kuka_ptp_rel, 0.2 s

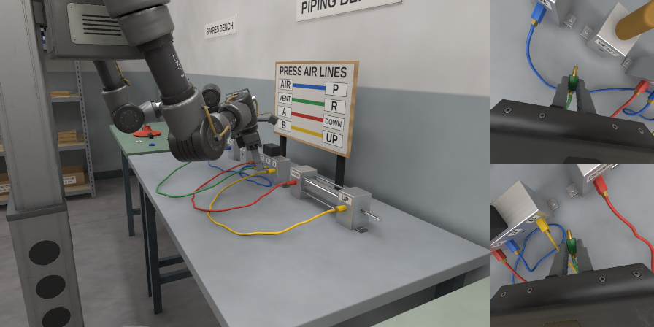R joints 18 0 -34 92 -27 -98 84, 492 -68 88, 27 -10 -96, -41 -91 -2, 15. L joints 11 2 -5 98 -25 -95 44, 516 228 88, 25 7 -97, 25 -97 -1, 15. Torso joints 923. Base. Camera -84 -938 394, 50 82 -28, 86 -52 1

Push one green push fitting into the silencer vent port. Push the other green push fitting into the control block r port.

R: PTP_REL {A1 4.65, A2 -3.25, A3 -3.26, A4 -8.64, A5 -0.82, A6 4.16, A7 -2.68}
R: GRIP(0.5)
L: PTP_REL {A1 2.48, A2 -0.52, A3 -0.89, A4 -4.93, A5 -2.12, A6 3.33, A7 -3.85}
L: GRIP(0.5)
